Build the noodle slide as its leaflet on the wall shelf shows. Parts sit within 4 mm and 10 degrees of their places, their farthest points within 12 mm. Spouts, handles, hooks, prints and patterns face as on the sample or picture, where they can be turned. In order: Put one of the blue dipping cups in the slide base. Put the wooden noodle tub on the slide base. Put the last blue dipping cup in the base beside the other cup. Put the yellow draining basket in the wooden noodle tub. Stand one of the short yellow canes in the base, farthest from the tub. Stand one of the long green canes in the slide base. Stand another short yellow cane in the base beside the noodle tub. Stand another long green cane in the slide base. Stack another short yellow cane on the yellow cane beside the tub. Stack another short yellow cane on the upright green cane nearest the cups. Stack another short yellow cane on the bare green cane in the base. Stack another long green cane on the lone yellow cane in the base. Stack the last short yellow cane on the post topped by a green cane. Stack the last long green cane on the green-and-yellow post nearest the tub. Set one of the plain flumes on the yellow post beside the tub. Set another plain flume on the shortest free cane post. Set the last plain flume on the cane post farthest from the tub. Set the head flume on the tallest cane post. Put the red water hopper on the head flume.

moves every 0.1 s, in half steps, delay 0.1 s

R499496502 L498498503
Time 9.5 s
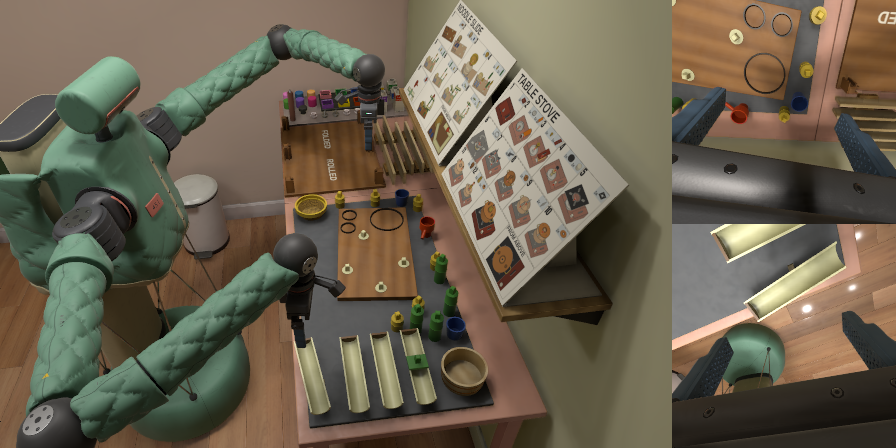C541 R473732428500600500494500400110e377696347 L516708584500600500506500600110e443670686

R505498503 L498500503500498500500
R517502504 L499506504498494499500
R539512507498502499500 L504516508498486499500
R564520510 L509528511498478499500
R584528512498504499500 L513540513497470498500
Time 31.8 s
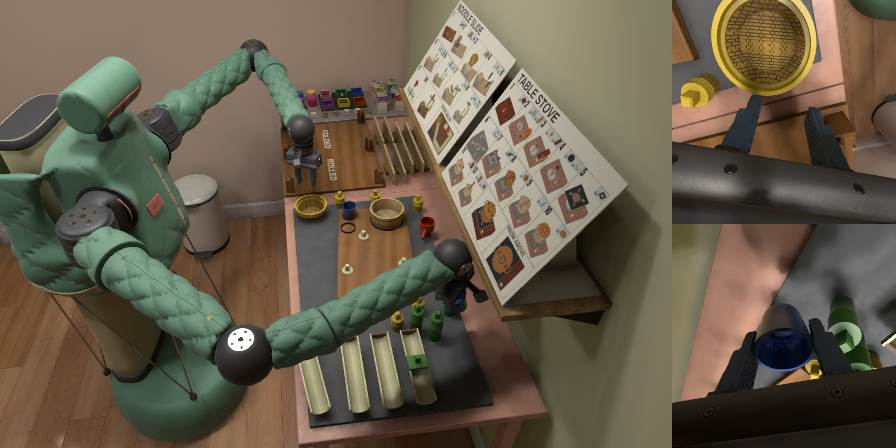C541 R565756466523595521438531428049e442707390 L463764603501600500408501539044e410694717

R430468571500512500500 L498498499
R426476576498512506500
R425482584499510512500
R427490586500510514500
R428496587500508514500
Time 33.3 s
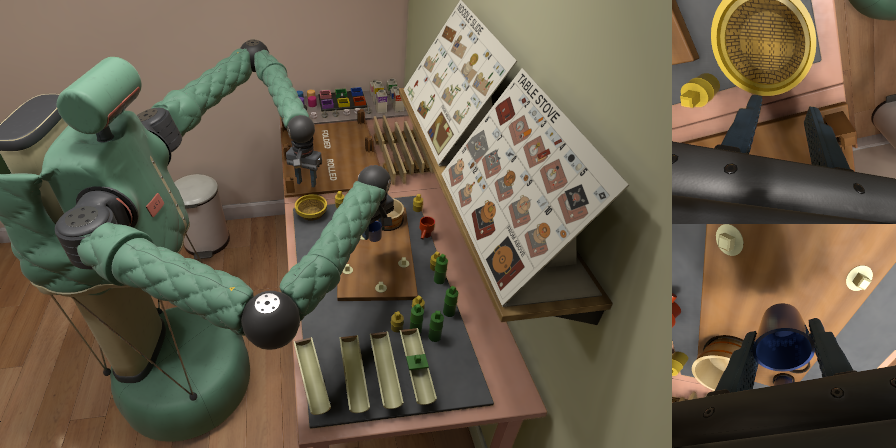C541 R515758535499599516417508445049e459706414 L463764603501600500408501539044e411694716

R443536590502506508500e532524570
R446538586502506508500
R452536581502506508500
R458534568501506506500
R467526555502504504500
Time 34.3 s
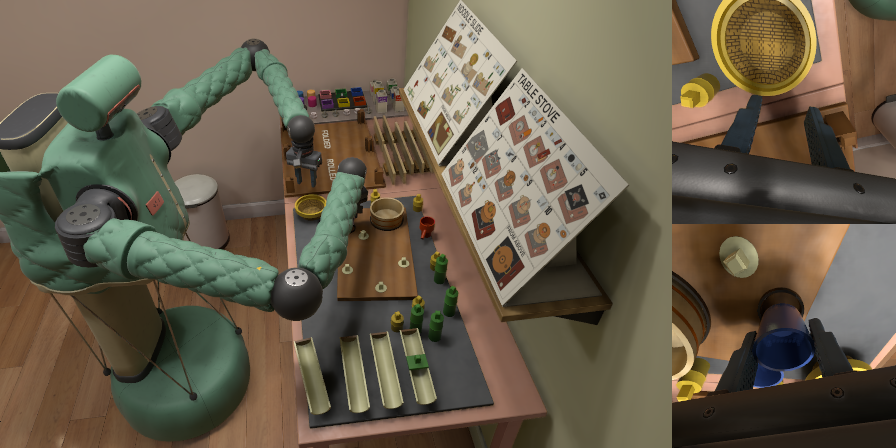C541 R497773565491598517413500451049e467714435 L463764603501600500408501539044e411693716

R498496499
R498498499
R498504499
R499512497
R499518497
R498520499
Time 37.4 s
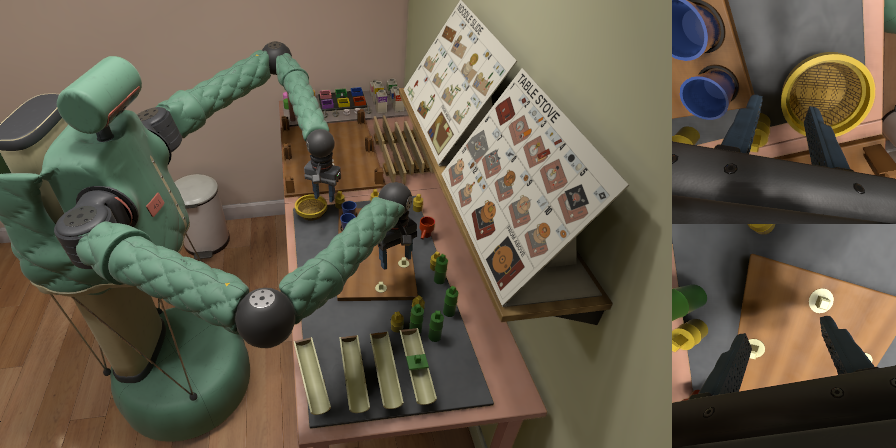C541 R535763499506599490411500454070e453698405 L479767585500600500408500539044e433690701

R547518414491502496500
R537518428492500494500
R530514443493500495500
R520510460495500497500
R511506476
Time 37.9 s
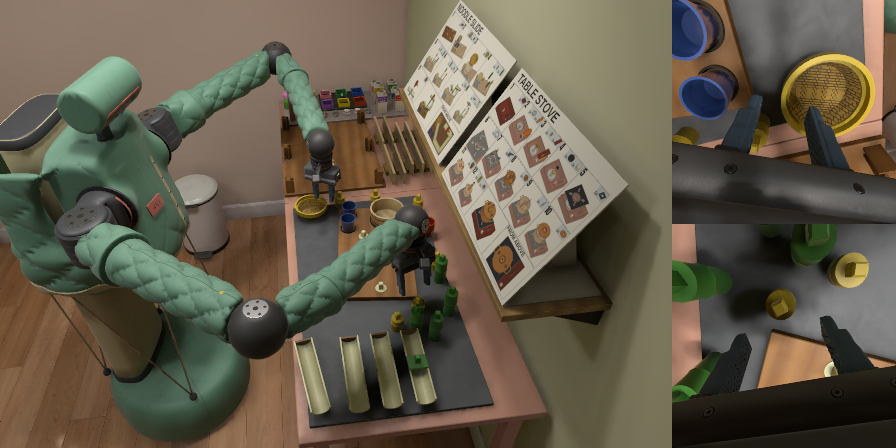C541 R545768482508598483411500455070e451700401 L479767585500600500408500539044e433690701

hold
R501498496
hold
hold
L498512496
L498526496
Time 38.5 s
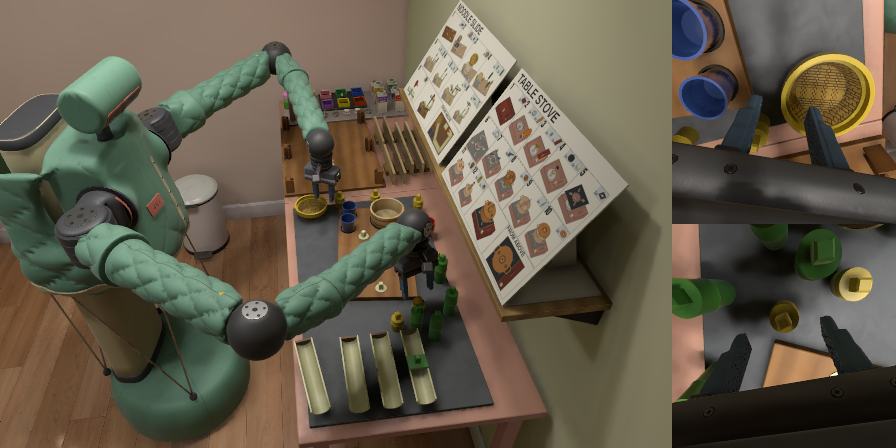C541 R545769480509598483411500455070e451700401 L479768585500600500408500539044e433691700

L497540498
L497544498
L498538499
L498522499
L498508499
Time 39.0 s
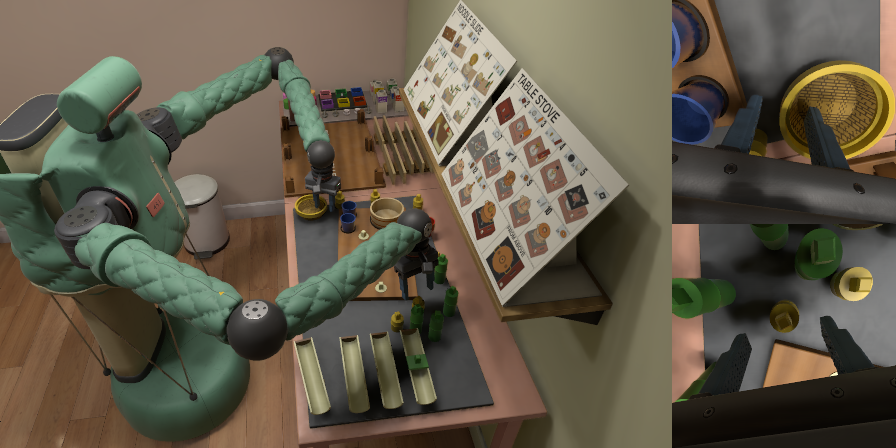C541 R546769480509598483411500455070e451700401 L479778585500600500408500539044e435696700

hold
hold
L498498499500500500460
L498498499500500500460
L498498499500500500462
hold
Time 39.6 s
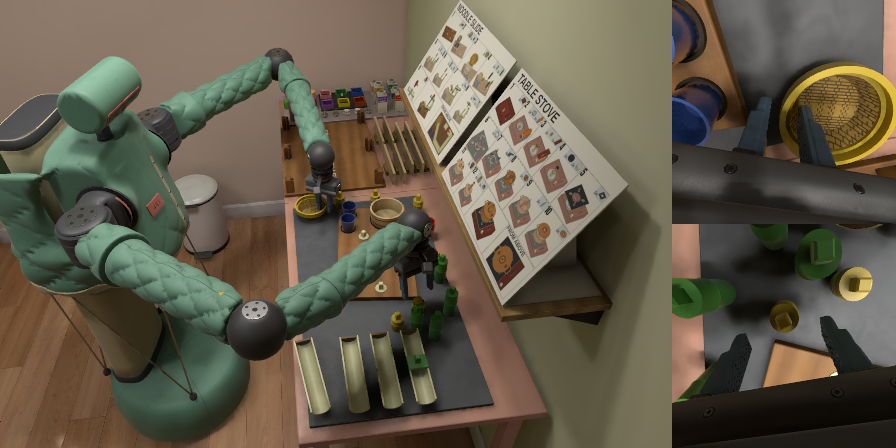C541 R546769480509598483411500455070e451700401 L479778585500600500408500539006e435696700

hold
hold
L497490498
L497480498
L505462496500504500500
L515442493502510501500e512474489
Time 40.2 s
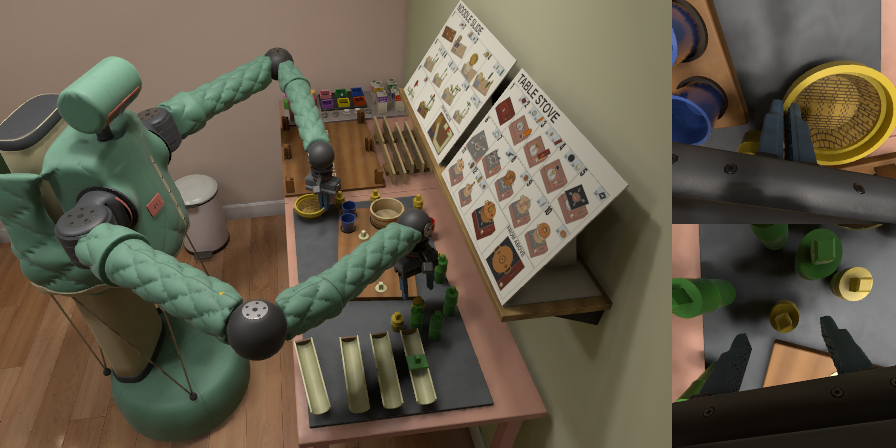C541 R546769480509598483411500455070e451700401 L479777584500600500408500539004e434695700

L532426485502520501500e522468479
L551424475502530501500e536466462
L569432470502534501500e546472451
L583438465500536500500
L587452462500536500500
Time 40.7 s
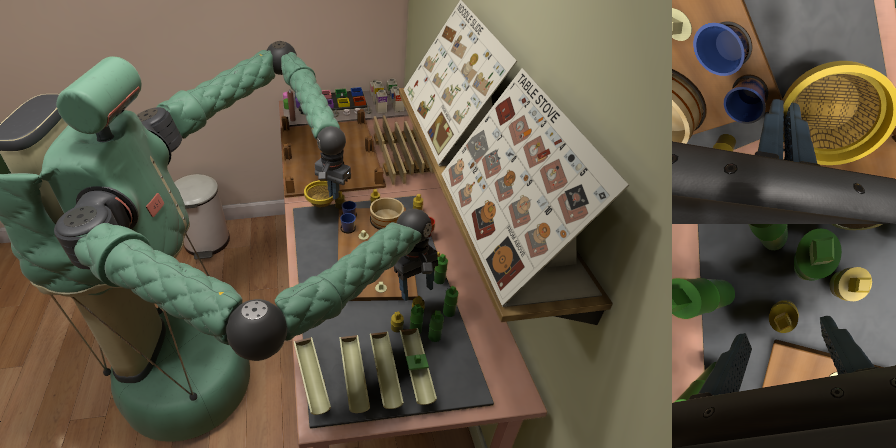C541 R546769480509598483411500455070e451700401 L492758579499600501420499560004e442686692

L590464460500536500500
L595474461501536498500e558498433
L599484459499538497500e558502430
L595494461499536497500e555504426
L592504461498536499500e553516430
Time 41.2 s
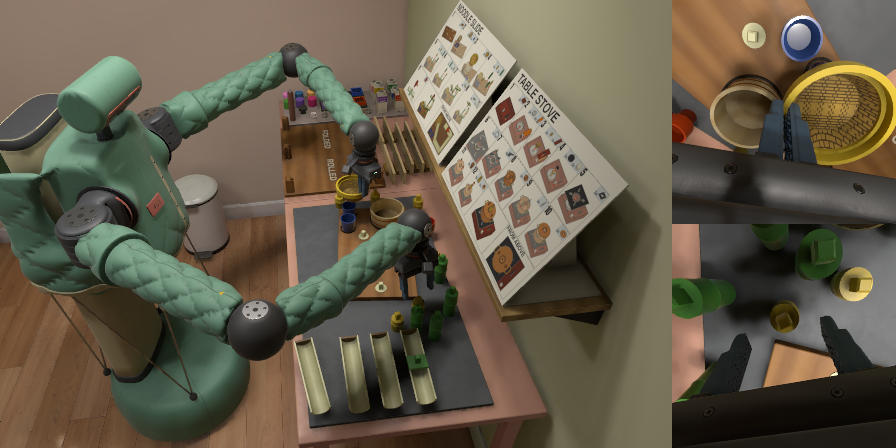C541 R546769480509598483411500455070e451700401 L517752569499600500444499583004e455684676

L580512468499532497500e547520435
L564518474499526497500
L544520482499518497500
L527514489498512499500
L513506495
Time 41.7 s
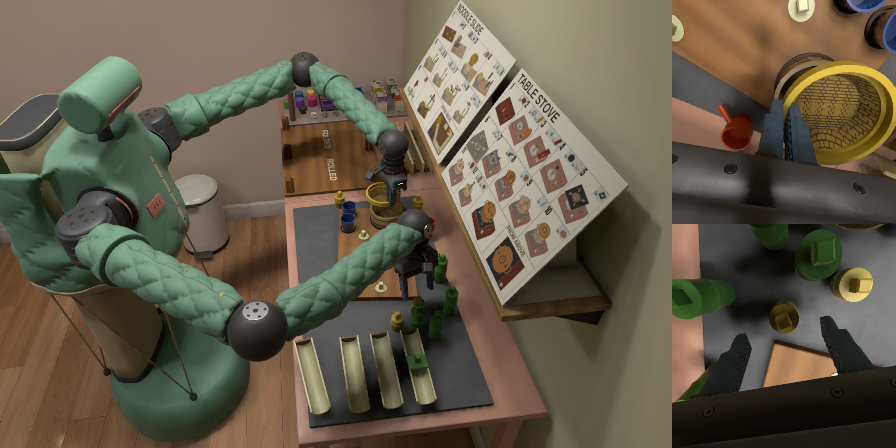C541 R546769480509598483411500455070e451700401 L534756562500600500464500593004e462687666

L504502498500502500500
hold
hold
hold
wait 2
R498498503
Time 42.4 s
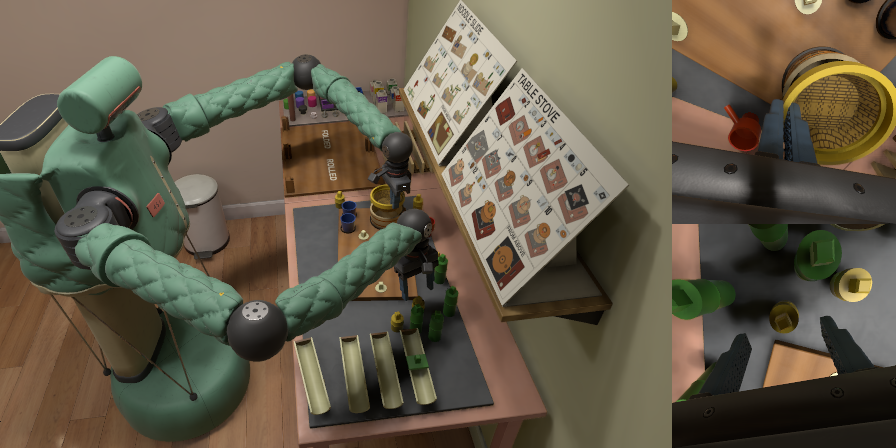C541 R546769480509598483411500455070e451700401 L536757561500600500467500594004e463688664

hold
L497496501
hold
hold
R498506496 L497506501
R499520494 L499516502501500498500
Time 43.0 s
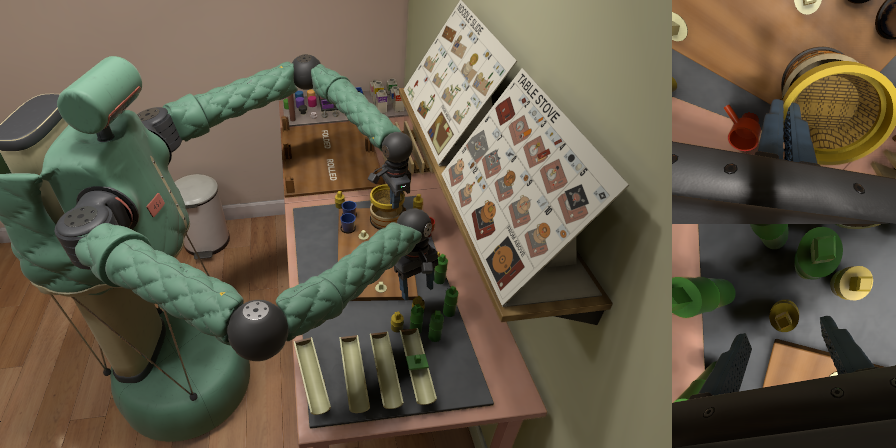C541 R545770480509598483411500455070e451700401 L536758561500600500467500594004e463688664

R501540491 L499528502
R504552491498500499500 L499534502
R502554489 L497532501
R501544491 L497526501
R500528493 L497516501
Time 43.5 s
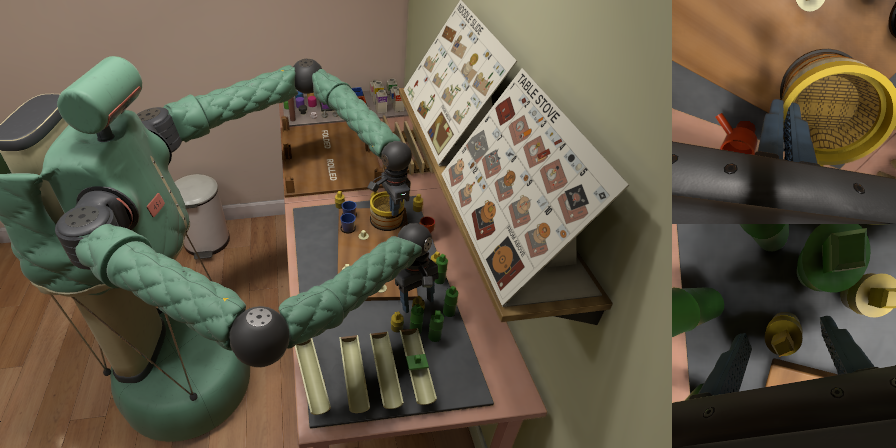C541 R547782478509598482411500455070e451706401 L536766561500600500467500594004e463692664

R499518497 L497508501
L498502499
L498498499
hold
R498496499500500500460 L497498501498500499524
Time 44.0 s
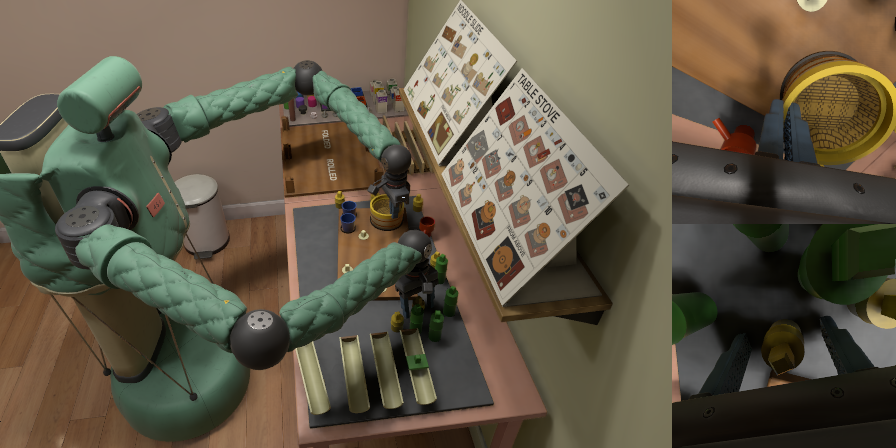C541 R547785478509598482411500455070e451707401 L536768561500600500467500594004e463693664

R498496499500500500460
R497496501500500500460
R499498502500500500460
R499498502500500500490
R498498499500500500490
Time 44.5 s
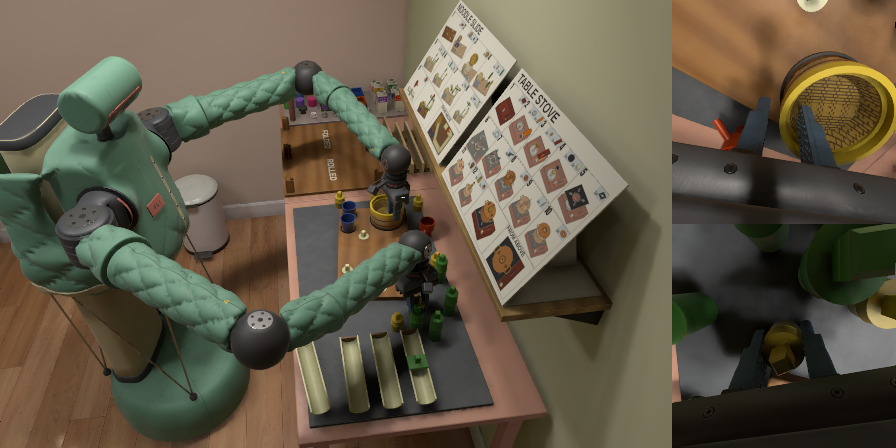C541 R547785478509598482411500455032e451707401 L535768561501600499467501594028e463693665

R498496499500500500490 L500494500
R497486501e506498512 L500486500e508510488
R497472501500502500500e508490510 L497474501e506490487
R492456504500508500500 L494464505501496498500e503484492
R484448509500514500500 L493456510501490498500e499486497
R477440516501522498500 L491458520499480497500
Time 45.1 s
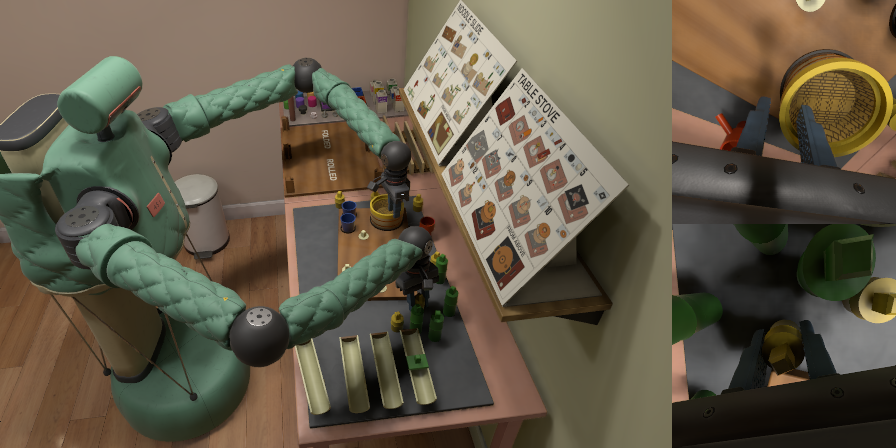C541 R546779478508598482409500458032e451702401 L535763562501600500465500594028e462689666

R465450522500530500500 L487466530499472497500
R451456532500536500500 L483472542499466497500
R444462539500538500500 L482478548500464500540
R440470541500540500500 L480484557500462500540
R442482542499538502500 L480488557500464500540
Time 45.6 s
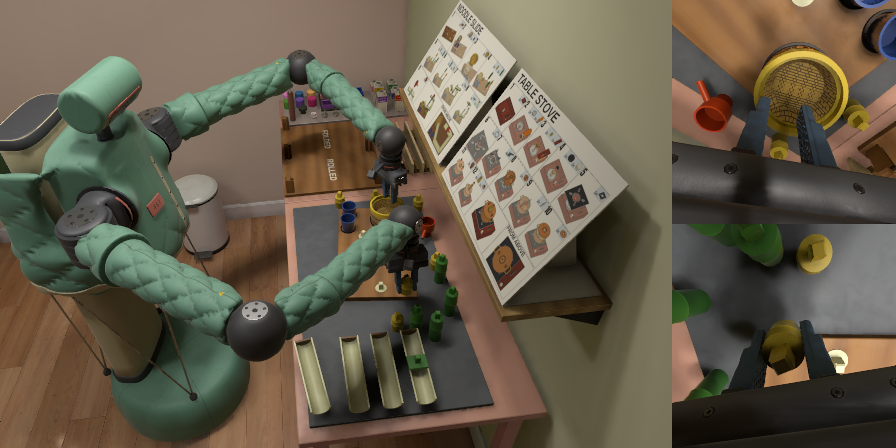C541 R535768486504598480401501486032e451699401 L532755571503600500441501581032e456686675

R443496541501538503500 L481494560500462500527
R448506537502536501500 L482498558500462500500e476502532
R459514528500532500500 L483504556500462500500
R470516518500526500500 L481508552500464500500
R480516511500518500500 L481516552499462502500
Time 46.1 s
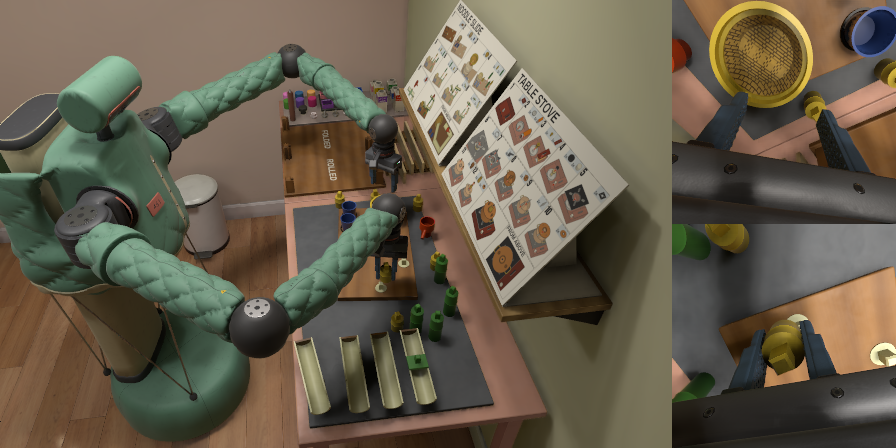C541 R523769495497598480402500518032e452701403 L528756587503600501417502556070e447687686

R489510505500510500500 L483522549499462502500
R494504501 L484530540501464503500
L483536535501466503500
L486538524499470502500
L488532518499476502500e498512503
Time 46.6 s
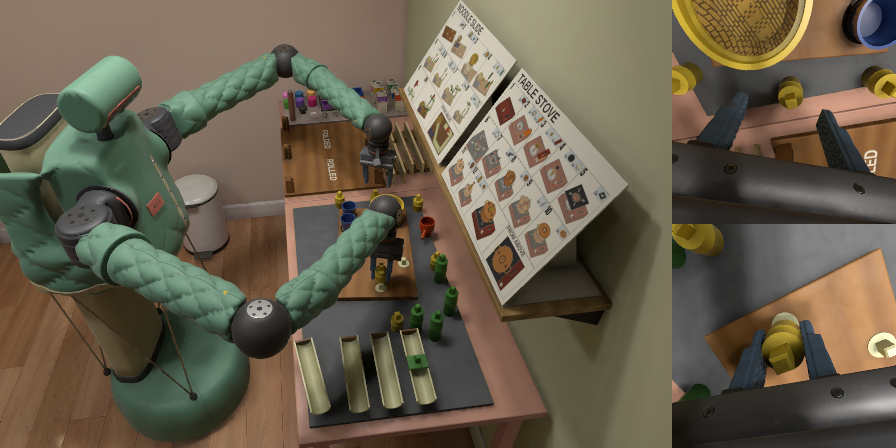C541 R521771496495598480403500524032e452702403 L524764598501600500403500526070e441691694

L493522510500486500500e506508495
L495512504500492500500
L497504501500496500500
hold
hold
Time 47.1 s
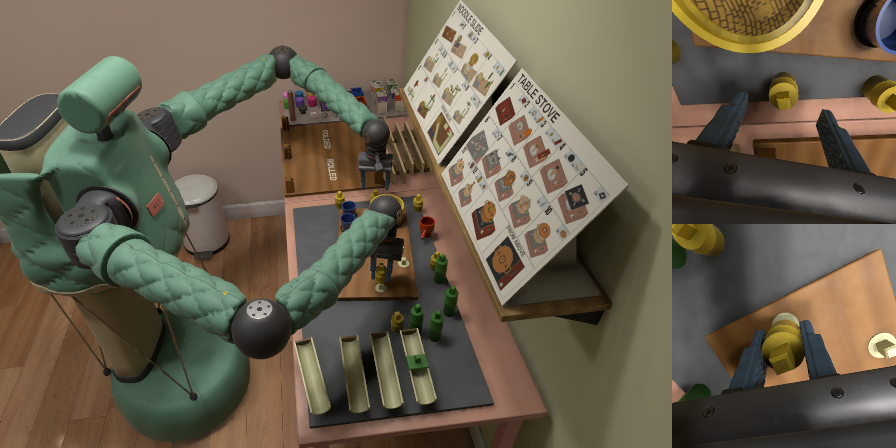C541 R521771496495598480403500524032e452702403 L523769601500600500401500516070e440692695

R498496499
hold
hold
hold
R498496496 L498496496
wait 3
R498498499500496500500
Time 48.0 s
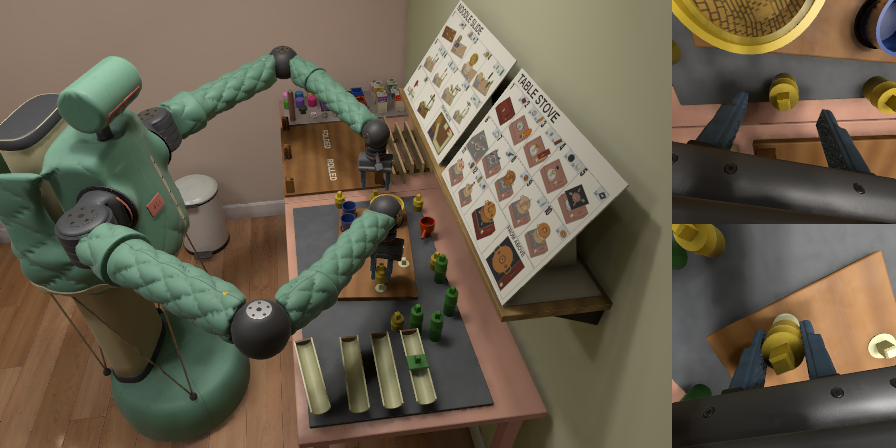C541 R521771496495598480403500524032e452702403 L523769600500600500401500516070e440692694

R498500499500494500500
R498508499
R498518499
R498528499
R498530499
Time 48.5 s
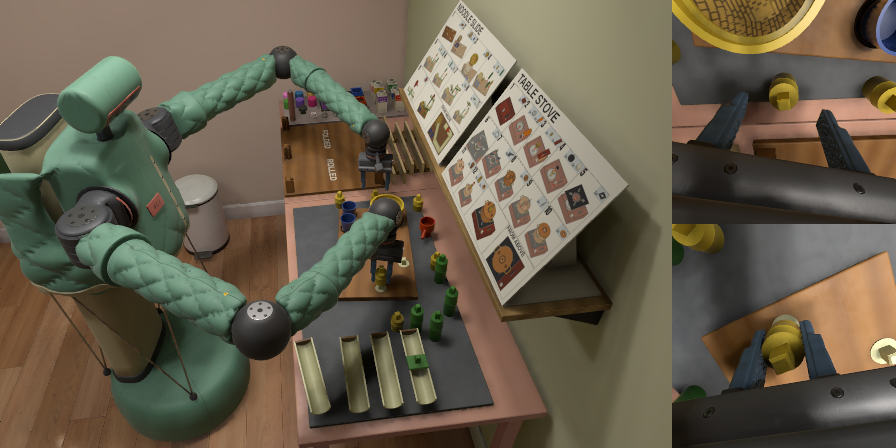C541 R521775496496598480402500522032e452704403 L523769600500600500401500516070e440692694

R498526499501498498500
R498520499
R497520498 L498498499
R497522498
R498522496e504514508
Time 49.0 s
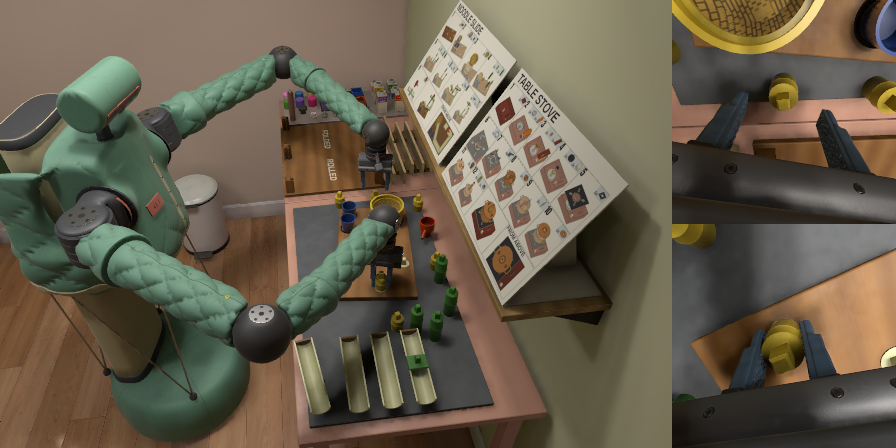C541 R521780496496598480402501521032e452706403 L523769601500600500401500516070e440692694

R498520496e504514508
R498528496e504518508
R498530496e504522508
R498518496e506510509
R497504498e502508504
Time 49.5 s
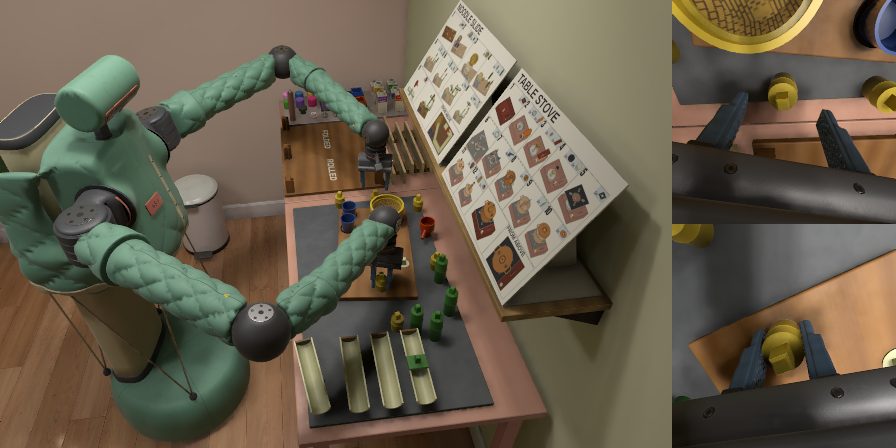C541 R521780496496598480402500521032e453706404 L523769600500600500401500516070e440692694

R497500498e502508504
hold
hold
hold
hold
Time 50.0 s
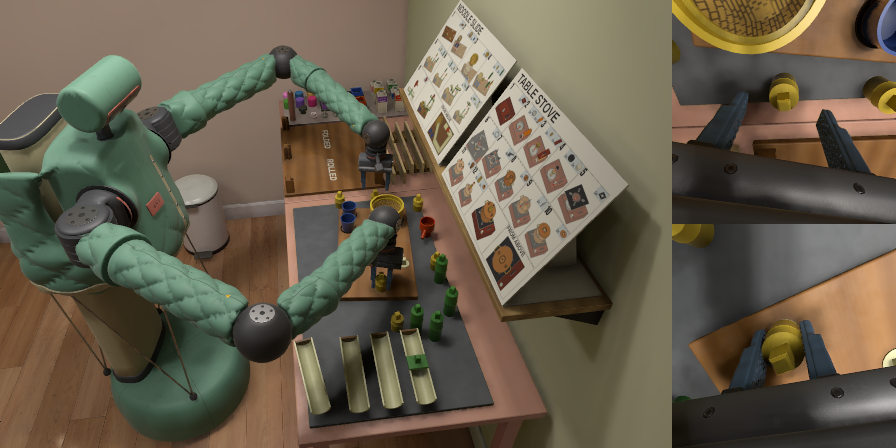C541 R521780496496598480402500521032e452706403 L523769601500600500401500516070e440692694

hold
R497500498500500500522
hold
hold
R498498499
R499490502
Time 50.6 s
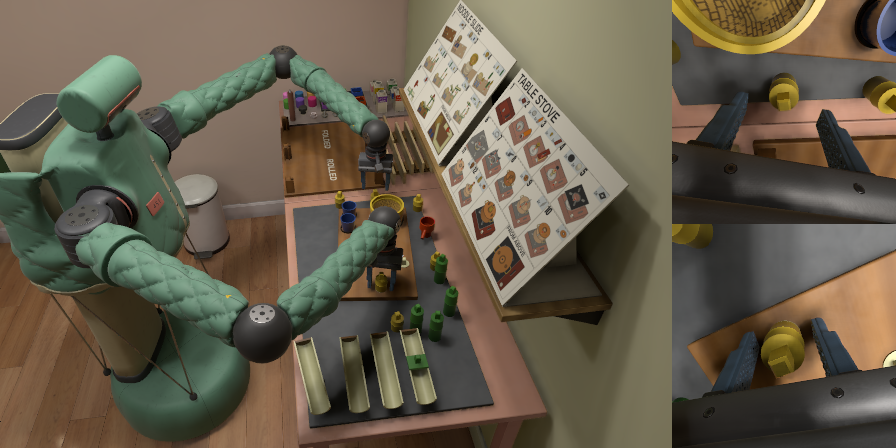C541 R521780496496598480402500521054e452706403 L523769600500600500401500516070e440691694

R498480503
R500460507
R500442510
R504434515500494500500
R506438519497484501500
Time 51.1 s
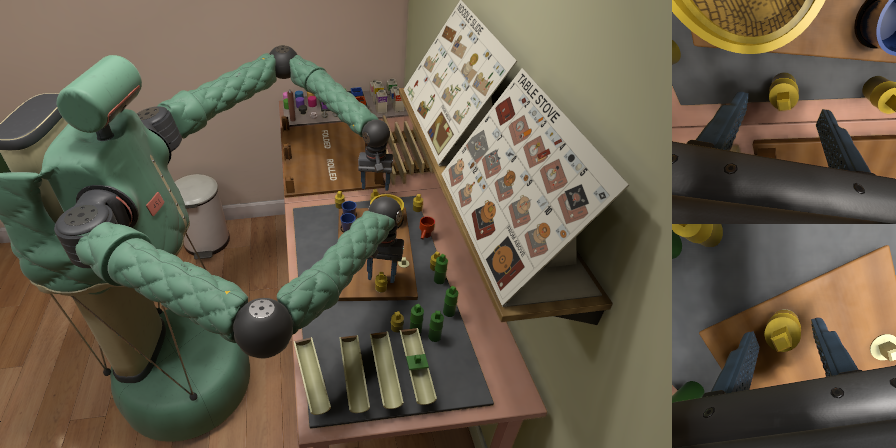C541 R522769498496598480402500519054e453701405 L523769601500600500401500516070e440691695

R513448523496476502500
R522452527494468501500
R533458525493464500516
R539468522491462499500
R547474520492462497500
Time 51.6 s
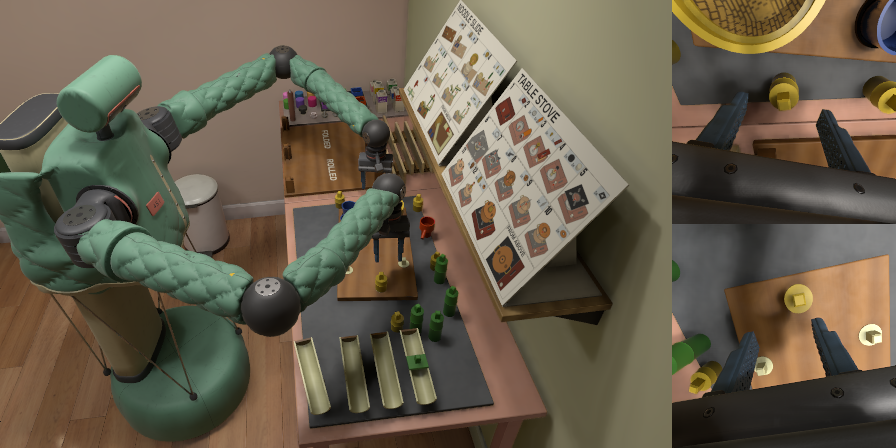C541 R529759505502597474400500491067e458694414 L523769601500600500401500516070e440691694

R551480518493462495500
R553484515493462495500
R554488513493462495500
R557490512493462495500
R560494512493462495500
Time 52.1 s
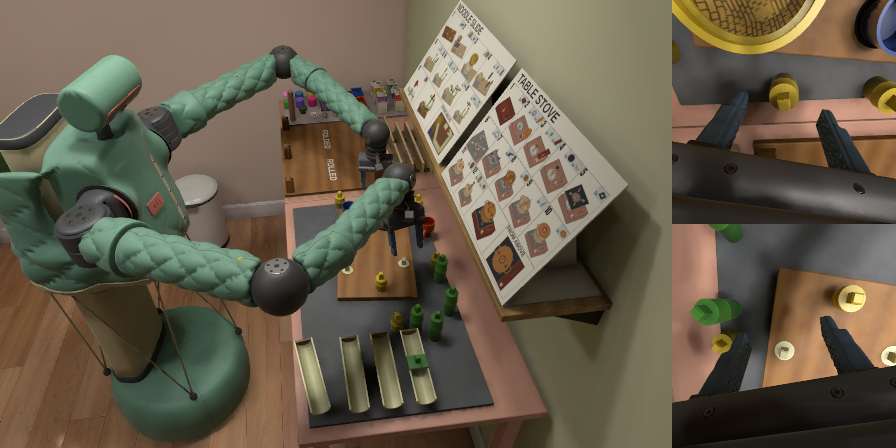C541 R544755509514595471409501458070e462691422 L523769600500600500401500516070e440691694

R561498510495464494500
R562502509496464495500
R557506505497466498500
R548510501497472501500
R534510499498478499500
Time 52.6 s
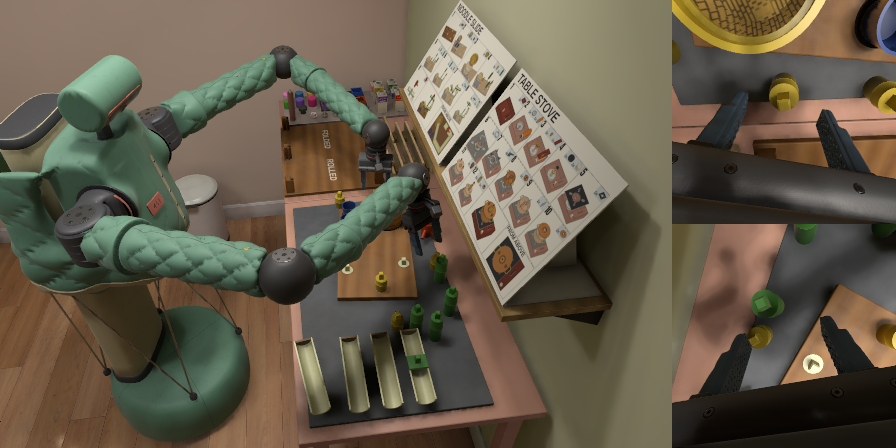C541 R559757511525593473426500432070e464691429 L523769601500600500401500516070e440691694

R520508499498486499500
R508504498
R501500498500498500500
hold
hold
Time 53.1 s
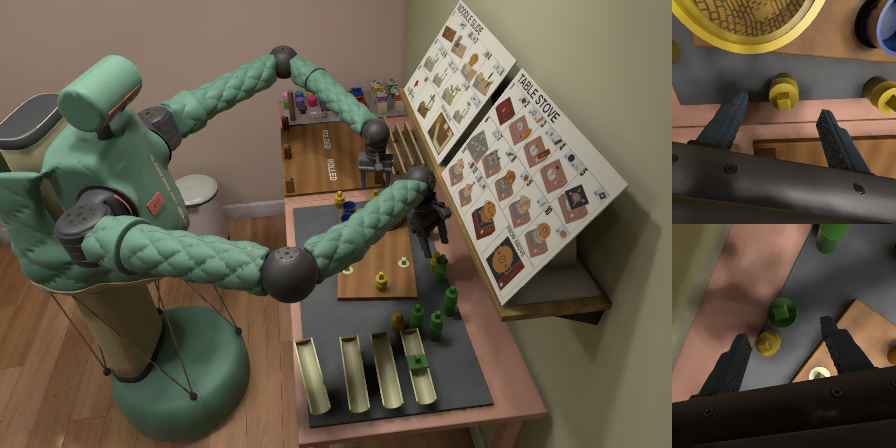C541 R562758511526593474431500428070e465692430 L523769601500600500401500516070e440691694

hold
R502508497501500498500
R506524492
R512546486
R515560481
R515560481
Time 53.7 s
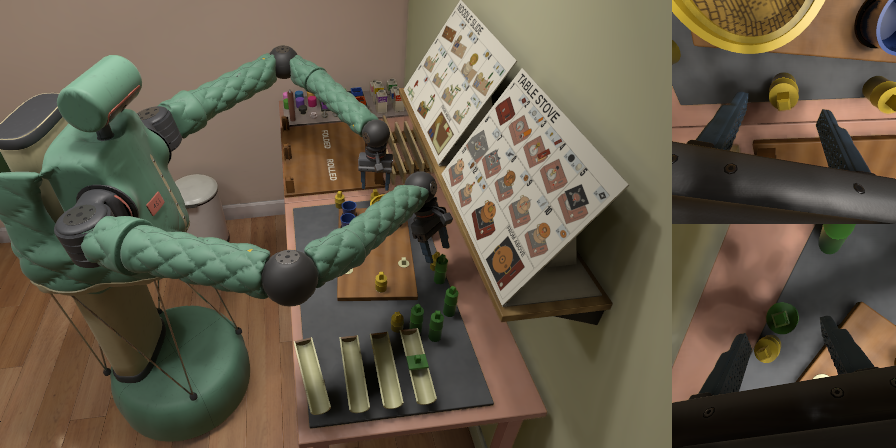C541 R564766510527593475431500428070e465697430 L523769601500600500401500516070e440691694

R514550483
R510532490
R503518492
R499508494
hold
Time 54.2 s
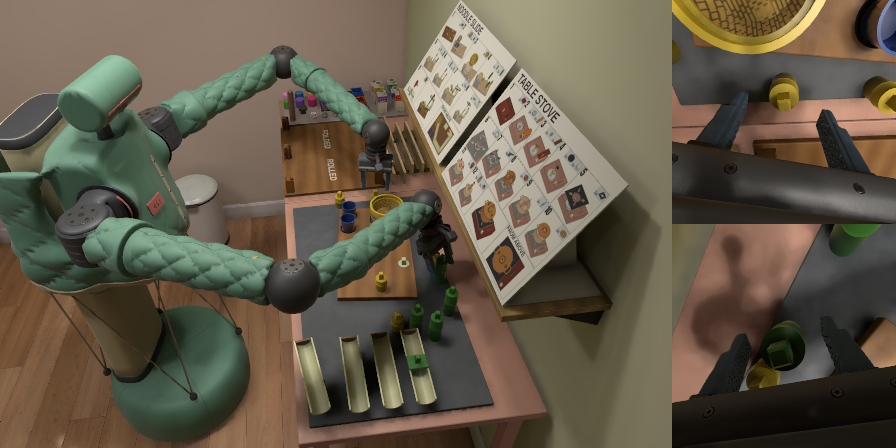C541 R567776507527593475431500428070e466701430 L523769601500600500401500516070e440691694

hold
R498496499500500500460
R498496499500500500460
R497496501500500500460
R498496499500500500460
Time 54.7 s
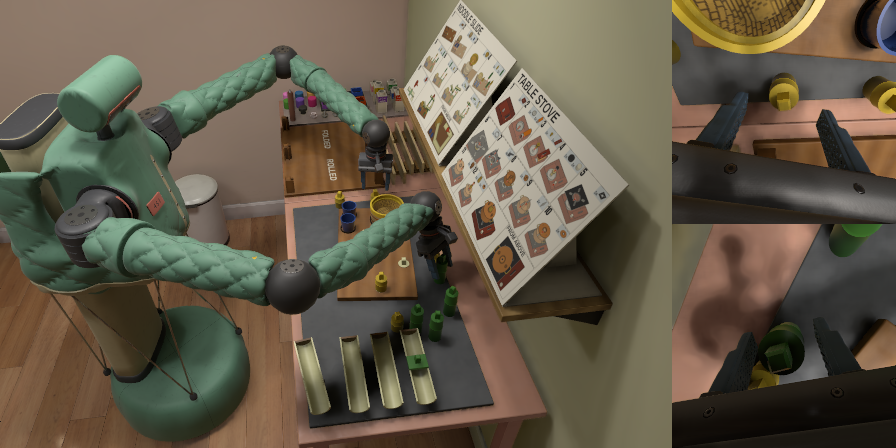C541 R567776507527593475431500428036e466701430 L523769601500600500401500516070e440691694

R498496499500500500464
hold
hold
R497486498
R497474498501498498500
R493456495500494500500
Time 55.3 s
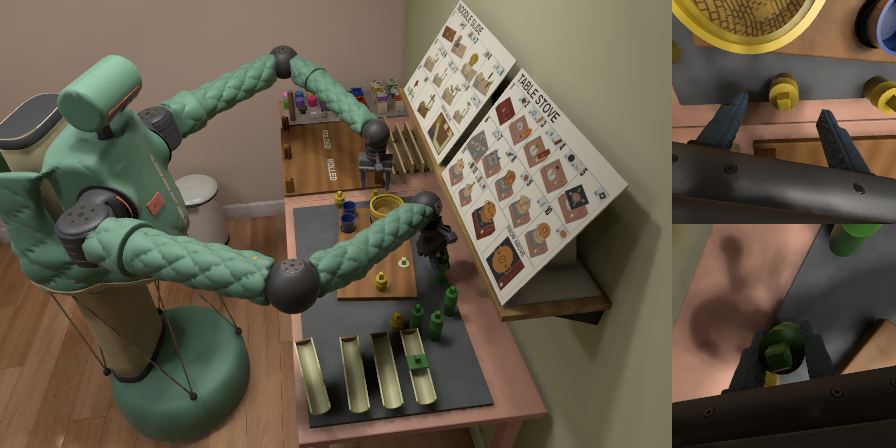C541 R567775507527593475431500427032e465700430 L523769600500600500401500516070e440691694

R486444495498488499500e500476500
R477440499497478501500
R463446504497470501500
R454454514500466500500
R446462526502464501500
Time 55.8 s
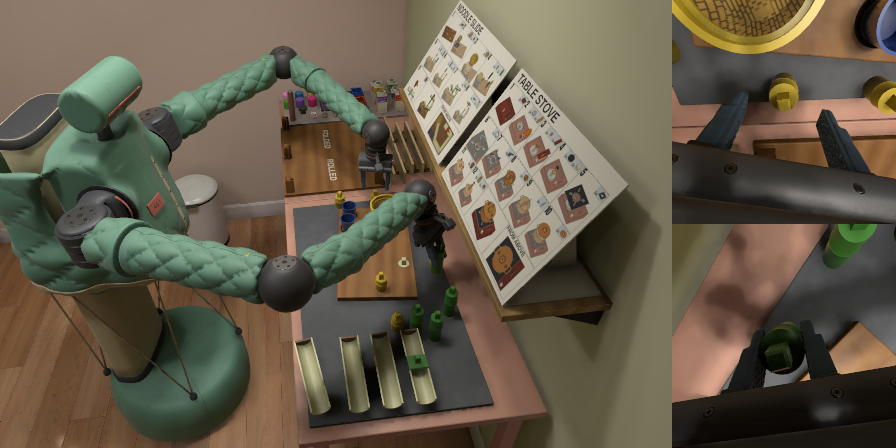C541 R562762507532592478445499416033e462692422 L523769601500600500401500516070e440692695

R442472535502464501500
R441482540502464501500
R442496538502464501500
R449506535502466501500
R459514528502472501500
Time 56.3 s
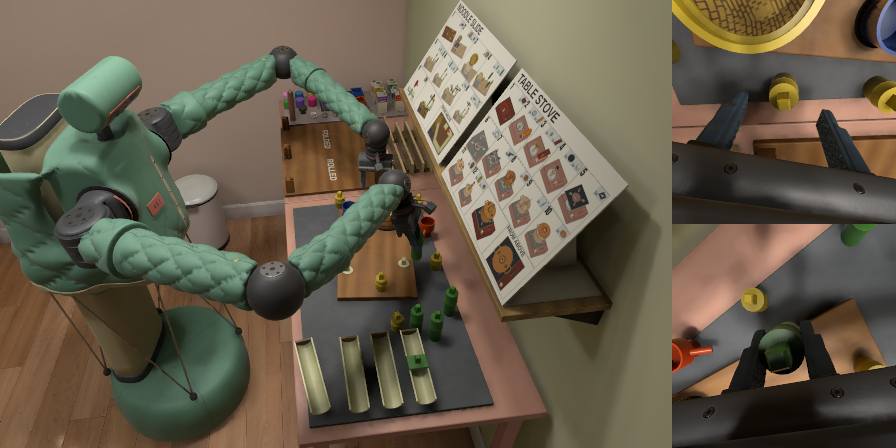C541 R547758517536593490475500403032e459690416 L523769601500600500401500516070e440692694

R471518521502476501500
R483516510502484501500
R489510505500490500500
hold
hold
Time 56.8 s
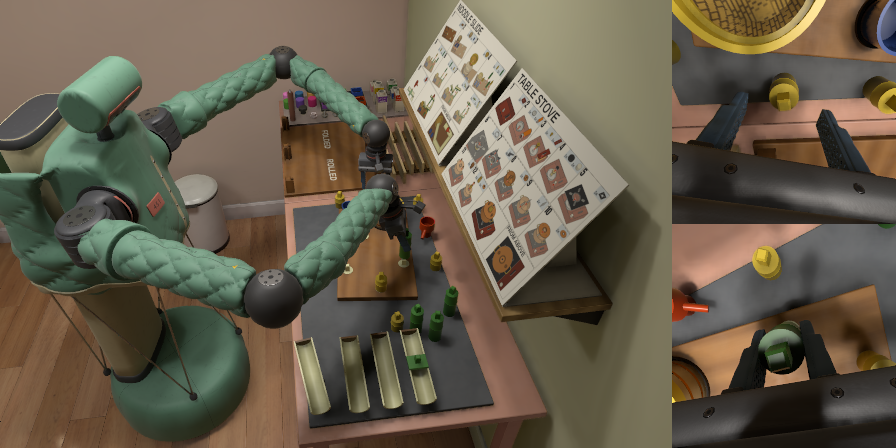C541 R542762521537593497491500400032e458693414 L523769600500600500401500516070e440692694

R498496499
hold
R498498499
R498506499
R498516499501502498500 L498498499
R498526499 L498506499
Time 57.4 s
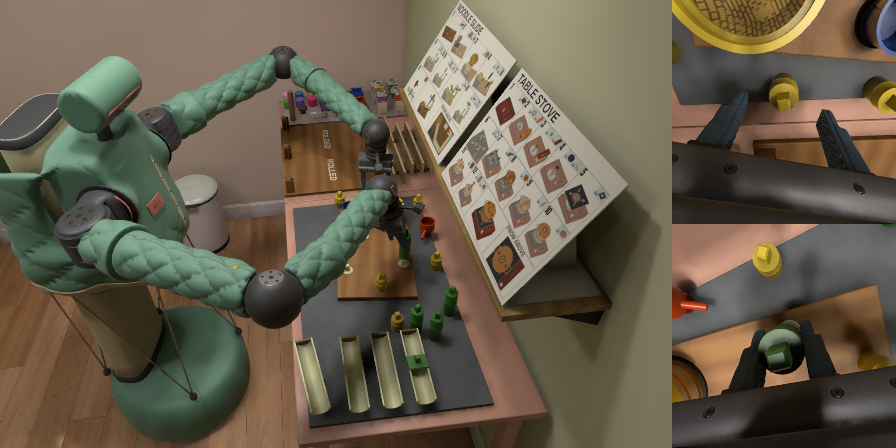C541 R542764521537593497491500400032e458694415 L523769601500600500401500516070e440692694

R497530498 L498520499
R497526498 L498540499
R497522498 L498554499
R498526499 L498554499
R498528499 L499546497
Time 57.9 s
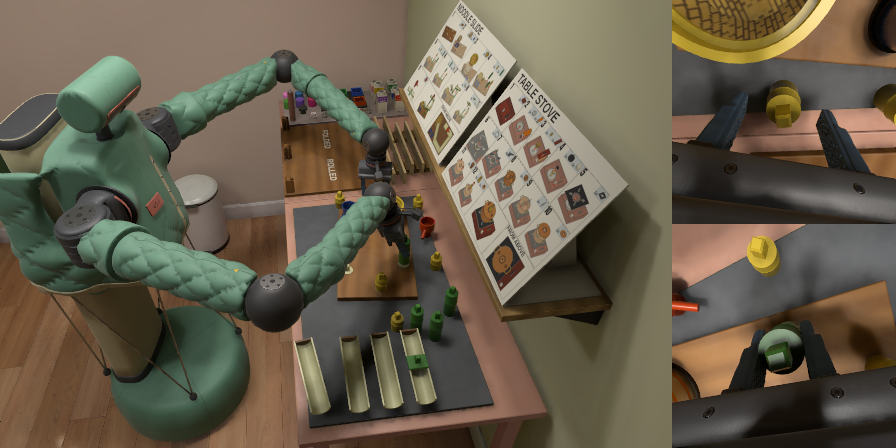C541 R542769521538592497490500400032e459697415 L523780601500600500401500516070e441697694

R501526498 L499530497
R501524498 L498516499500500500460
R501524498 L498504499500500500460
R501528498 L498500499500500500460
R499516497 L498498499500500500460
